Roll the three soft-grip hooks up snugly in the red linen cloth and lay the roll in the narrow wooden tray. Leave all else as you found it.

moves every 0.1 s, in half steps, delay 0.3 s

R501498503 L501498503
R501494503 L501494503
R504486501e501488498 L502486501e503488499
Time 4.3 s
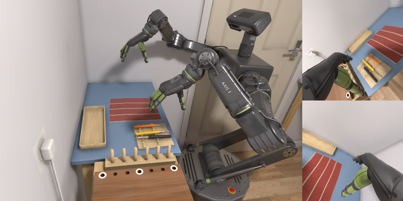C531 R482584483500600500400500499096t515488623i521606624m504606625r487607622l472604602e538572544 L519600403501600500600499499096t515512623i521394624m504394625r487393622l472396602e589595361

R504476501e500478500 L504474501e504476500
R503464503e500466500 L504464501e504466500
R501456503e501460498 L501456503e500460500
R501448503e502452494 L501448503e497456501
R502448501e502452494 L501446503e495458502
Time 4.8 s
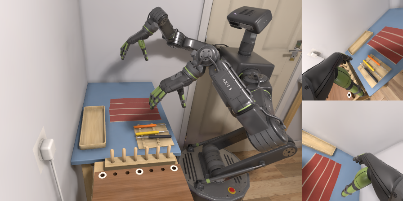C531 R482580483500600500400500499096t515488623i521606624m504606625r487607622l472604602e538569544 L519596403501600500600499499096t515512623i521394624m504394625r487393622l472396602e589592361

R504454501e501456496 L503452503e497458501
R504460501e501462498 L501460503e503462499
R503460503e501464498 L502460501e500464500
R501458503e499464497 L502458501e500464500
R501456503e499460497 L503456503e503460499
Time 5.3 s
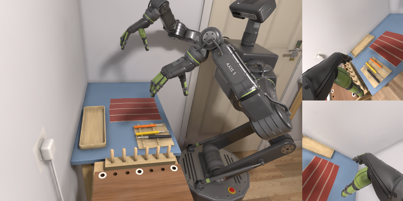C531 R482568483500600500400500499096t515488623i521606624m504606625r487607622l472604602e538557543 L519584403501600500600499499096t515512623i521394624m504394625r487393622l472396602e588581362

R503456503e500456500 L503456503e503456499
R503456503e500458500 L503456503e503456499
R503456503e501458498 L503454503e503456499
R504460501e501460498 L501458503e503460499
R501460503e499462497 L502460501e500464500
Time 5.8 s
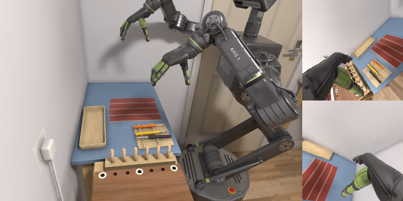C531 R482556483500600500400500499096t515488623i521606624m504606625r487607622l472604602e538546543 L519572403501600500600499499096t515512623i521394624m504394625r487393622l472396602e588570362

R501456503e499458497 L502456501e500460500
R504452501e501454498 L503452503e502454501
R504454501e501456498 L503452503e503454499
R503456503e501458498 L503454503e503456499
R503458503e499460497 L501458503e503460499
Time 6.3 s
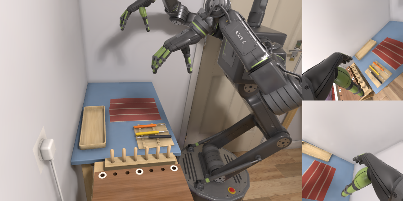C531 R482545483500600500400500499096t515488623i521606624m504606625r487607622l472604602e538535543 L519561403501600500600499499096t515512623i521394624m504394625r487393622l472396602e588559362

R503464503e498464499 L502466501e507460498
R502476501e497474501 L503476503e510468497
R501488503 L503486503
hold
hold
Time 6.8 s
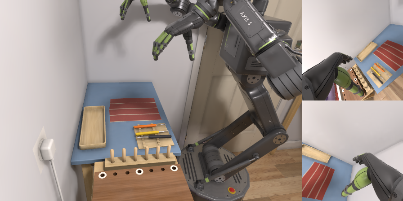C531 R482535483500600500400500499096t515488623i521606624m504606625r487607622l472604602e538523543 L519551403501600500600499499096t515512623i521394624m504394625r487393622l472396602e589547362

hold
L504496501
hold
B501503500
B503509500
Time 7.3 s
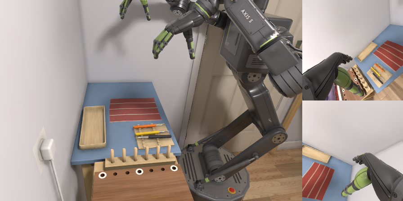C531 R482534483500600500400500499096t515488623i521606624m504606625r487607622l472604602e538522544 L519550403501600500600499499096t515512623i521394624m504394625r487393622l472396602e589545361

R503498499 B505518500
B507527499
B509535499
B511542499
B513547500
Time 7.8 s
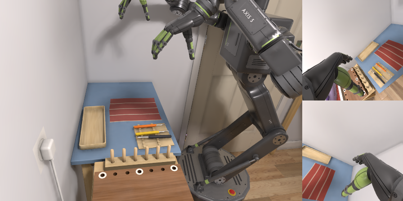C531 R481534479500600500400500499096t515488623i521606624m504606625r487607622l472604602e537522540 L518550399501600500600499499096t515512623i521394624m504394625r487393622l472396602e589545358

B514551499
B515554499
B515556499
B516556499
B515555499
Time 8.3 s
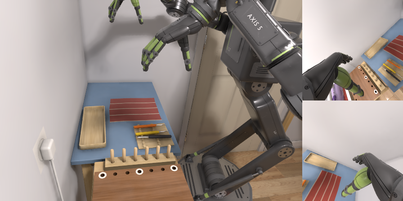C531 R474534453500600500400500500096t515488623i521606624m504606625r487607622l472604602e531522517 L510550374501600500600499499096t515512623i521394624m504394625r487393622l472396602e582545334

B514552499
B513549499
B512543499
B510537500
B508529500
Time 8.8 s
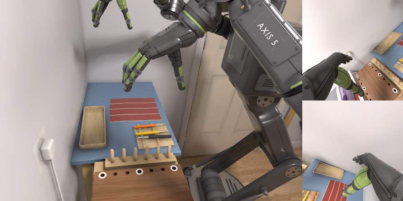C531 R465534424500600501400500500096t515488623i521606624m504606625r487607622l472604602e522522487 L502550344501600501600499498096t515512623i521394624m504394625r487393622l472396602e573545305

B506522500
B504513499
B501505500
hold
hold
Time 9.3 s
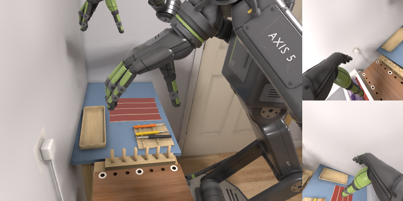C531 R460534407500600501400500500096t515488623i521606624m504606625r487607622l472604602e517522470 L497550327501600500600499498096t515512623i521394624m504394625r487393622l472396602e567545286

hold
hold
hold
R502498501
hold
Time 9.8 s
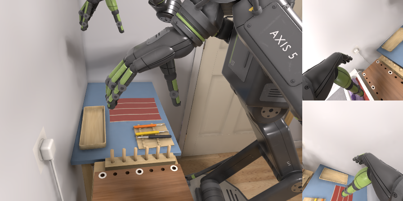C531 R461534408500600500400500500096t515488623i521606624m504606625r487607622l472604602e517522468 L497550328501600500600499498096t515512623i521394624m504394625r487393622l472396602e567545285

hold
hold
E497501
E480504
E451509
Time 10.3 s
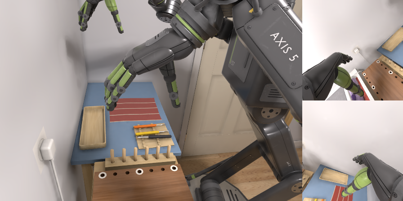C531 R461534407500600500400500500096t515488623i521606624m504606625r487607622l472604602e517522468 L497550327501600500600499498096t515512623i521394624m504394625r487393622l472396602e567545285

E416516
E388522
E374525
E376524
E394520
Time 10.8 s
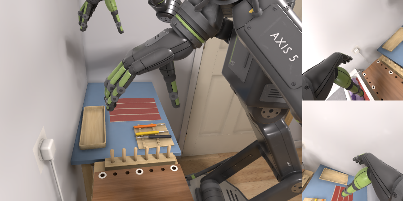C531 R461534407500600500400500500096t515488623i521606624m504606625r487607622l472604602e517522468 L497550327501600500600499498096t515512623i521394624m504394625r487393622l472396602e567545285

E425514
hold
hold
hold
hold
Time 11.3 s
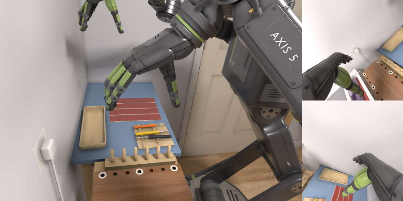C531 R461534407500600500400500500096t515488623i521606624m504606625r487607622l472604602e517522468 L497550327501600500600499498096t515512623i521394624m504394625r487393622l472396602e567545285

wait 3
Lm500501500
Li498500500m500515500r500508501l500501501
Li496500500m500547485r500538496l502520507
Li495500500m501555465r502563471l505552498
Lm502541453r502553450l507562471
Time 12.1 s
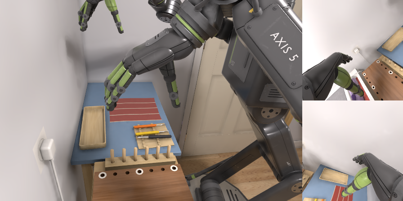C531 R461534407500600500400500500096t515488623i521606624m504606625r487607622l472604602e517522468 L497550327501600500600499498096t515512623i521394624m504395625r488393622l472396602e567545285

Li498500500m502517465r502525452l505540452
Lr501504474l502513464
Ll500500483
Lr500500498
Rm500499500 Lr500500498l500499497
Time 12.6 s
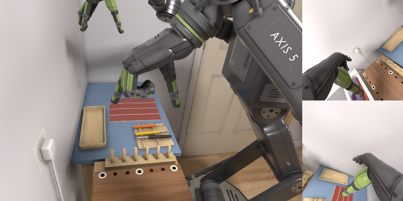C531 R461534407500600500400500500096t515488623i521606624m504606625r487607622l472604602e517522468 L497550327501600500600499498071t515512623i516395624m506456577r490460571l479462569e567545285

Ri498500500m500485500r500492501l500499501
Ri496500500m500453485r500462496l502480507
Ri495500500m501445465r502437471l505448498
Rm502459453r502447450l507438471
Ri498500500m502483465r502475452l505460452
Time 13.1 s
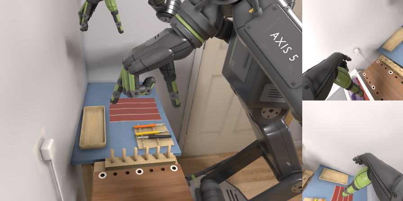C531 R461534407500600500400500500096t515488623i520606624m504596625r487601622l472603603e517522468 L497550327501600500600499498072t515512623i515394624m506457575r490460566l478461560e567545285

Rr501496474l502487464
Rl500500483
Rr500500498
R510508502500494500500t500511501i500489501m500500499r500500498l500501497
R521526503500484500500e497512529
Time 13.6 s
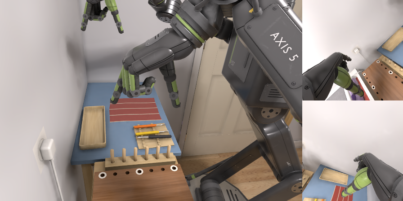C531 R461534407500600500400500500072t515488623i515605624m506543575r490540568l478538564e517522468 L497550327501600500600499498072t515512623i515394624m506457575r490460566l478461560e567545285

R533546503500476500500t500514501i500486501e496524545
R540560504500468500500t500512500i500487500e495542552
R544566502500462500500t500513500i500487500
R546564501500462500500t500512500i500488500
R544564502499462498500t500511500i500488500
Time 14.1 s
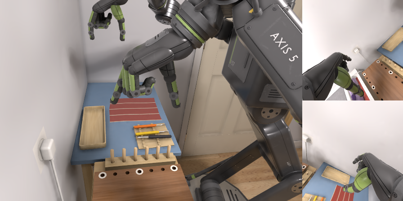C531 R465541407500600501401500487051t515501624i515591625m506543574r490540566l478539560e516525474 L497550327501600500600499498072t515512623i515394624m506457575r490460566l478461560e567545285

R543562501499462498500t500510500i500488500
R543560501499462498500t500509500i500488500
R542560503500462500500t500509500i500495500
R540560504500462500500t500509500i500495500
R541560501499462498500t501508498i501490498m500500499r500501499l501500499
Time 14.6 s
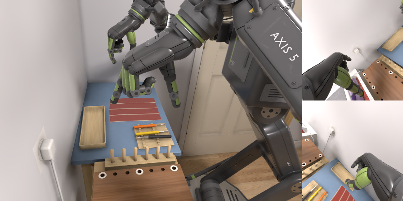C531 R477559407500600501412500452023t515519625i516571625m506543574r490540566l478539560e517540486 L497550327501600500600499498072t515512623i515394624m506457575r490460566l478461560e567545285

R541558501499462498500t500503500i500498500m500500501r500501500l501500500
R539558502500462500500t501509498i501492498m500500499r500500499l501500499
R539558502500464500500t501518494i502484494m500500497r500500497l500500498
R541558501499462498500t499498501i499503501m500501500r500500501l500500501
R541558501499462498500m500500502l500500501
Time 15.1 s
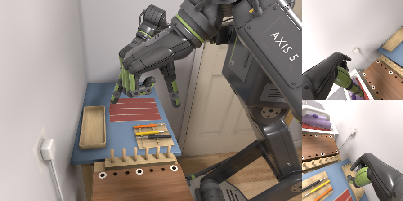C531 R488576407500600501435500424008t516530624i516561625m506543574r490541566l479539559e520553495 L497550327501600500600499498072t515512623i515394624m506457575r490460566l478461560e567545285

R539560502500462500500t499490503m500500502r500500502
R539560502498462501500
R541560501500462500500
R542560503500462500500
R544562502500462500500
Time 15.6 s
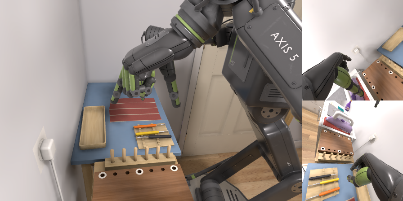C531 R498593407500600501466500406008t515530625i515563626m506544574r490540566l479539560e525564500 L497550327501600500600499498072t515512623i515394624m506457575r490460566l478461560e567545285

R543564501499462498500
R543566501499462498500
R544568502500464500500
R544570502500466500500
R534566501500474500500
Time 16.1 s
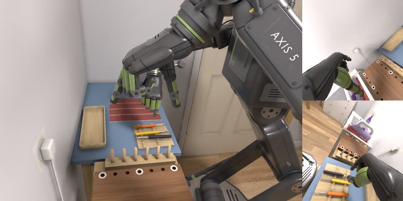C531 R510612407500600500504500400009t515529624i515563626m506544574r490540566l479539560e530575502 L497550327501600500600499498072t515512623i515394624m506457575r490460566l478461560e567545285

R519556502500486500500
R505538502
hold
R501500502
hold
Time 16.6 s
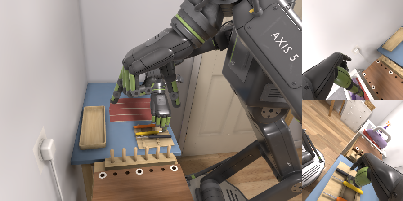C531 R517628407500600500523500403009t515529624i515563626m506544574r490540566l479539560e533581501 L497550327501600500600499498072t515512623i515394624m506457575r490460566l478461560e567545285

hold
hold
hold
R502496504
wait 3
R502518499500498500500
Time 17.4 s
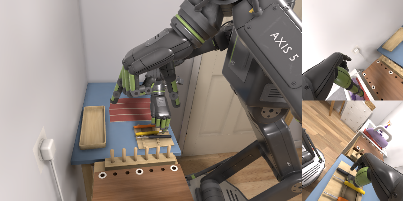C531 R517628407500600500523500403009t515529624i515563626m506544574r490540566l479539560e534582501 L497550327501600500600499498072t515512623i515394624m506457575r490460566l478461560e567545285

R502538499
R502542499
R500534500
R503528501
R502522504
R501512502
